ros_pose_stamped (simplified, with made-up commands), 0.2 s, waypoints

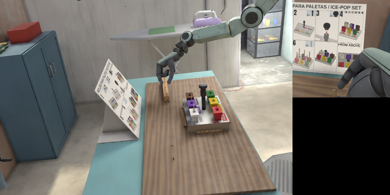R 741 193 127, -12 54 -83, 98 20 -2, 8, tips 19 37 148, 21 75 150, 8 53 89, -14 48 79. Base. Camera 205 1487 724, 41 -80 -44, -91 -40 -12
pose: {position: {x: 0.7411, y: 0.1931, z: 0.1270}, orientation: {x: -0.606, y: -0.742, z: -0.175, w: 0.227}}
gripper: {position: 0.0082}
thumb: {thumb_x: 0.0194, thumb_y: 0.0368, thumb_z: 0.1485}
index: {index_x: 0.0207, index_y: 0.0754, index_z: 0.1503}
middle: {middle_x: 0.0081, middle_y: 0.0527, middle_z: 0.0891}
ring: {ring_x: -0.0135, ring_y: 0.0483, ring_z: 0.0792}
base: {forward: 0.0000, left: 0.0000, turn_left: 0.000}

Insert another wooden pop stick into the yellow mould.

pose: {position: {x: 0.7395, y: 0.2007, z: 0.1161}, orientation: {x: -0.607, y: -0.741, z: -0.176, w: 0.226}}
gripper: {position: 0.0025}
thumb: {thumb_x: 0.0195, thumb_y: 0.0407, thumb_z: 0.1485}
index: {index_x: 0.0217, index_y: 0.0701, index_z: 0.1503}
middle: {middle_x: 0.0081, middle_y: 0.0528, middle_z: 0.0893}
ring: {ring_x: -0.0135, ring_y: 0.0481, ring_z: 0.0786}
base: {forward: -0.0001, left: 0.0000, turn_left: 0.000}
